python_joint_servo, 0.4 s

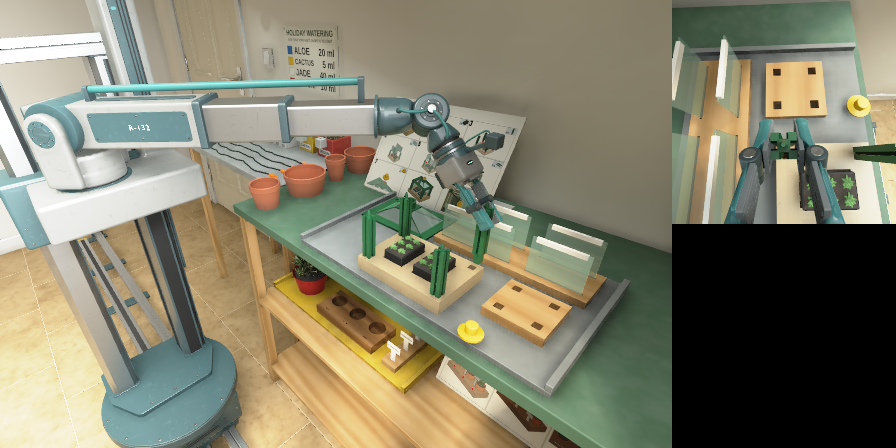R joints -42 90 147 150 -31 -60 -130, 765 508 984, 67 0 -74, 1 -100 0, 19. Torso joints 656. Base. Camera 1058 -111 1343, -67 56 -49, 66 75 -4
arm.servo_j([-0.734, 1.579, 0.147, 0.150, -0.539, -1.055, -2.275])
arm.gripper.move(0.019)
torso.move(0.656)
base.move(0.000, 0.000, 0.000)

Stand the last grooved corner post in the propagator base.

arm.servo_j([-0.741, 1.575, 0.144, 0.147, -0.542, -1.060, -2.267])
arm.gripper.move(0.000)
